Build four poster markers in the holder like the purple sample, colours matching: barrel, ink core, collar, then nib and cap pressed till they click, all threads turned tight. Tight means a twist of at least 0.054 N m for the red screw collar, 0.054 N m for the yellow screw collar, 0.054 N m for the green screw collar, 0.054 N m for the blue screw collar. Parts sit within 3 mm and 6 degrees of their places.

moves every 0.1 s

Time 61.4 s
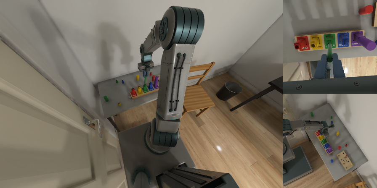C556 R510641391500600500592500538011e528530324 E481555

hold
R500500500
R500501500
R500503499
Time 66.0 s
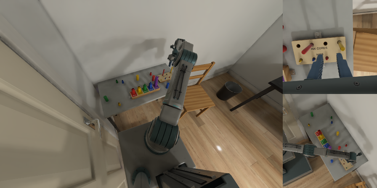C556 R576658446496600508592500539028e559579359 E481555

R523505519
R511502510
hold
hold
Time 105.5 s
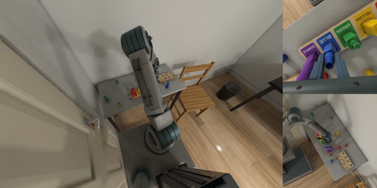C555 R523668397501600501400501507021e497548340 E481555

R501500500499495499500
R501500499499475499500
R500500499499452500500
R500500500499440500500
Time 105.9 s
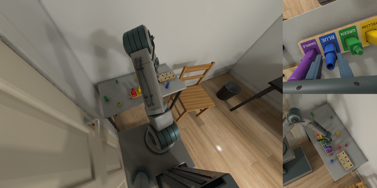C555 R523667397502600500404502474031e500547341 E481555

R500500500498438501500
R500500500498438501500
R500500500499438501500
R500500500499438501500
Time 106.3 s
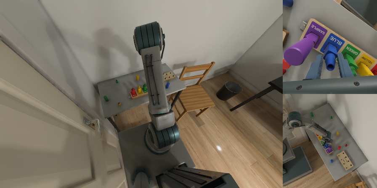C555 R524668397502600500450501413031e509544341 E481555

R499500500498438501500e527496501
R500500500498438501500
R500500500499438501500
R500500500499438501500
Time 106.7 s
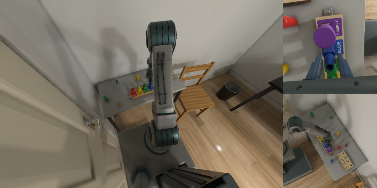C556 R523667397502600499536499407031e520542341 E481555

R499500500499438501500
R500500500499438501500
R500500500499438501500
R500500500499438500500
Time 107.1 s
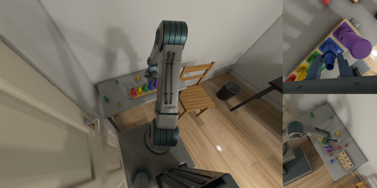C555 R523667397502600500598498480031e529542341 E481555

R500500500499438500500
R500500500499438501500
R500500500499438501500
R500500500499438501500
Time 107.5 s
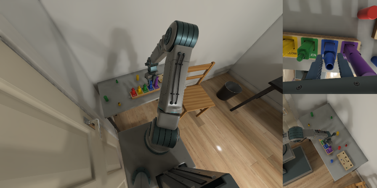C555 R523667397502600500577499564031e538544341 E481555

R499500500499438500500
R500499500499438500500e526507501
R500500500499438501500
R500500500499439501500
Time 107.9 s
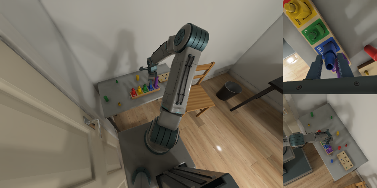C555 R523668397502600500510500600031e549547342 E481555

R500500500500438501500
R499500500500438501500
R500500500499438501500
R500500500499438500500
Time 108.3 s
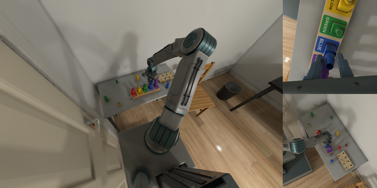C555 R523668397502600500422502562031e558551342 E481555

R499500500500438500500
R499500500500438501500e524516500
R500500500499442501500
R501500500500463500500
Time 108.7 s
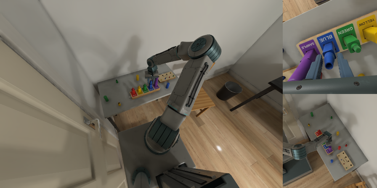C555 R523668397502600500402501480031e567557342 E481555

R500499500500485500500
hold
hold
R501502500500501500486
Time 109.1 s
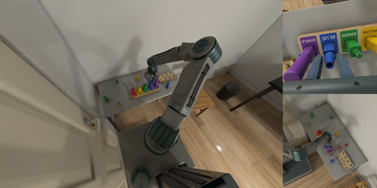C555 R523667397502600500406502467031e568558342 E481555

R500502499500505500500
R500502499500525500500
R500503500500547500500
R500503500500560499500
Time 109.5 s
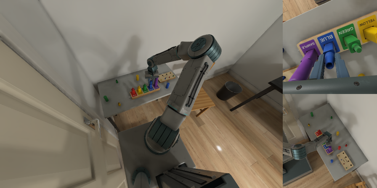C555 R523668397501600500401501489021e565556342 E481555

R501503499500563499500e479487500
R501503499501563499500
R501503499501563499500
R500503499500563499500
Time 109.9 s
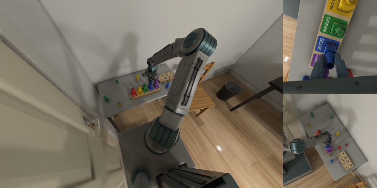C555 R523668397502600500436501577021e556550342 E481555

R500503499500563500500
R500503499500564500500
R500503500500564499500e478493501
R500503500500563499500
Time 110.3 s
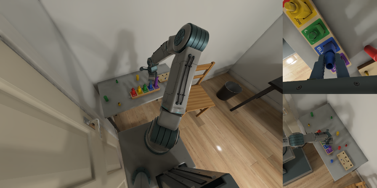C555 R523668397502600500520500598021e546546342 E481555

R501503500501563499500
R501503499501563499500
R501503500501564499500
R501504500501564499500
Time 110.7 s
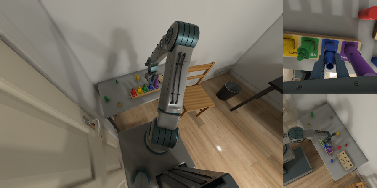C555 R523668397501600500589499546021e536543341 E481555

R501504500501563499500
R501504500501563499500
R501504500501563499500
R502504500501564499500
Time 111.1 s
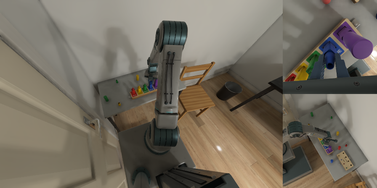C555 R523668397501600500592499460021e527543341 E481555

R502504500501564499500e478502501
R502504500501563499500e478503501
R502504500500563499500e477504501
R502504499500564498500e475504502
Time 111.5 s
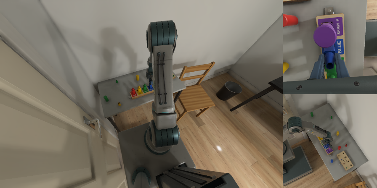C555 R523668397501600500537500407021e518543341 E481555

R502504499501564498500
R502504499501563498500
R502504500501563499500
R502504500501563499500
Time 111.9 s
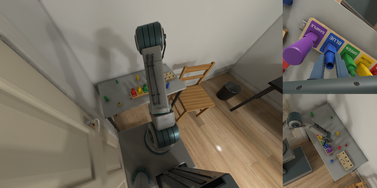C555 R523668397501600500442500419021e508545341 E481555

R502504500501564498500
R502504500501564498500
R502504500502559498500
R502503500502538498500
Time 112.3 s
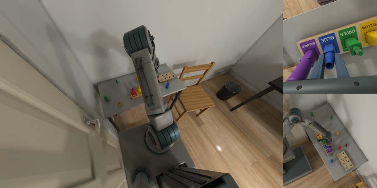C555 R523668397501600499400501492021e498548341 E481555

R502503500501516499500
R502503500500504499500
hold
hold
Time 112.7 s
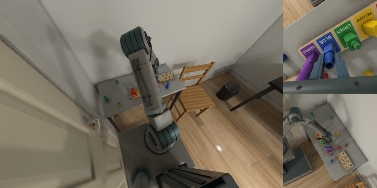C555 R523668397501600500400501506021e496549341 E481555

R502502500500500499510
R502501500500496499500
R501501500500476499500
R500499500499453500500e520492500
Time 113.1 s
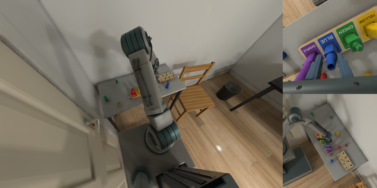C556 R524669397502600500400502493031e497548341 E481555

R500499500498441501500
R501500501499438501500
R500500500499438501500
R499500499499438501500
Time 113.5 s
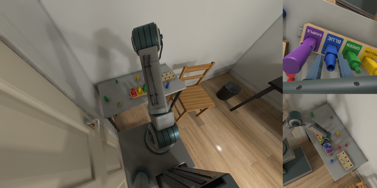C555 R524668397502600500441501419031e507545341 E481555

R500500500499438501500
R500500500499438501500
R500500500499438500500
R500500500498438500500
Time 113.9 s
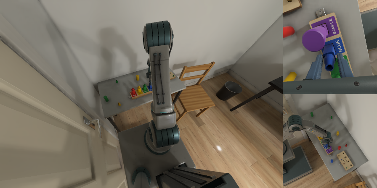C555 R524668397502600500515500401031e517543341 E481555

R500500500498438501500
R500500500499438501500e527499501
R500500500499438501500
R499500500499438501500
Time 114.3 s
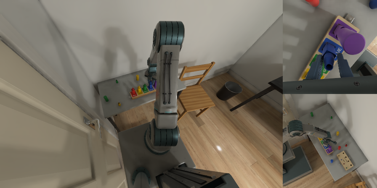C555 R524668397502600500591498459031e527543342 E481555

R499500500499439501500
R500500500499439501500
R500500500499438500500
R500501500499438500500
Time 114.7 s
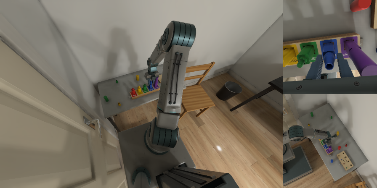C555 R524668397502600500589498545031e536544342 E481555

R499501500499438501500
R500500500499438501500
R500499500499438501500
R500500500499438501500
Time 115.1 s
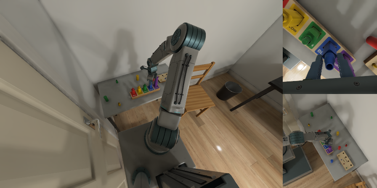C555 R523669397502600499521500598031e545546342 E481555

R500500500500438501500e527510500
R500500500500438501500
R500500500500438500500
R500500500500438500500
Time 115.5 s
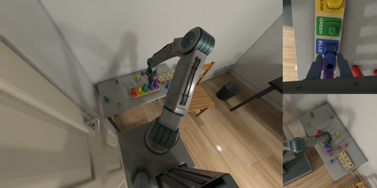C555 R524669397502600500437501578031e556550342 E481555

R499500500499438500500
R500500500499438501500
R500500500499438501500e525517501
R500500500500442501500
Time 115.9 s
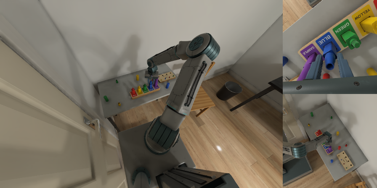C556 R524669397502600499401502511031e565556342 E481555

R500500500500463500500
R500500500500485500500
hold
hold
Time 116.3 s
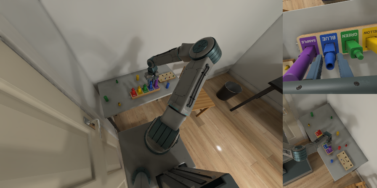C555 R524669397502600500406502467031e569559342 E481555

R500500500500501500486
hold
hold
hold
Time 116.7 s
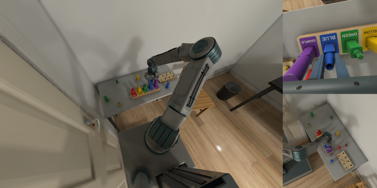C555 R524669397502600500405502468021e568559342 E481555

R500500500500504500500
R500500499500524500500
R500501499500546500500
R499501499500558499500
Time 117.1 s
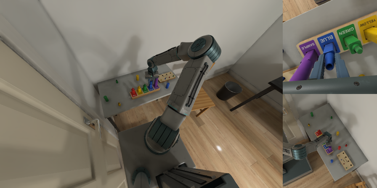C555 R524669397501600500400501500021e565556342 E481555

R500501500500560499500e479487500
R500501500501560499500
R500501500501560499500
R500501500500560499500
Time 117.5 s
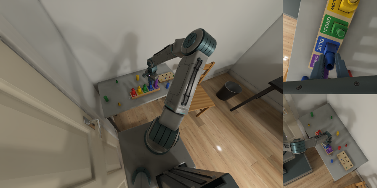C555 R523669397502600500427501568021e556551342 E481555

R500501500500560500500
R501501500501560500500
R501501499501560499500e479492499
R500501500500561499500
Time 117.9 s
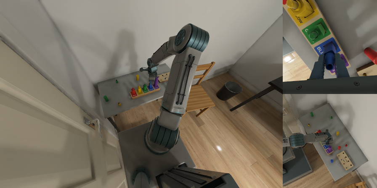C555 R523669397501600500515500599021e547547342 E481555

R501501500500561499500
R501502500500560499500
R501502499501560499500
R501502499501560498500
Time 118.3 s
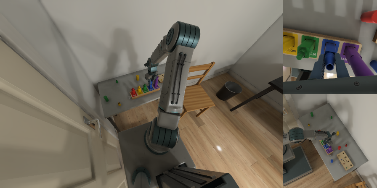C555 R523669397501600500579500562021e538544342 E481555

R501502499500560498500
R501502500500560499500
R501502500501560499500
R501502499501560498500e478500500
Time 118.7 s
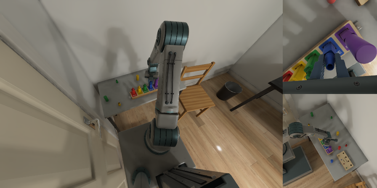C555 R523669397501600500595499470021e528543342 E481555

R501502499500560498500
R502502499500560499500
R502502499501560499500
R501502499501561498500
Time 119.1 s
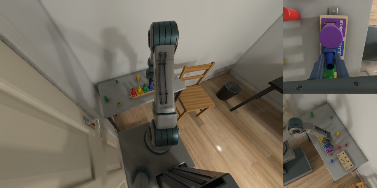C555 R523668397501600500549500413021e519543341 E481555

R501502499500561498500
R501502499500560499500
R501502499501560499500
R501501499501560499500
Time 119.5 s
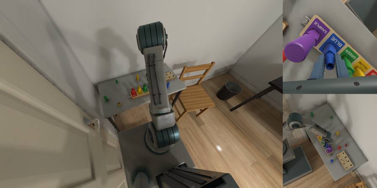C555 R523669397501600500465500406021e509544341 E481555

R502501500501560498500e478506500
R501501500501561498500
R501501501502557499500
R501501501502537499500
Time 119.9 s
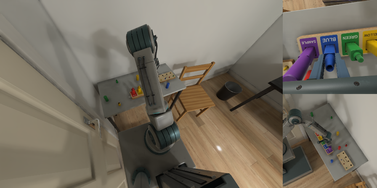C555 R523669396501600499404500474022e501547341 E481555

hold
hold
R502501501500500499500
hold
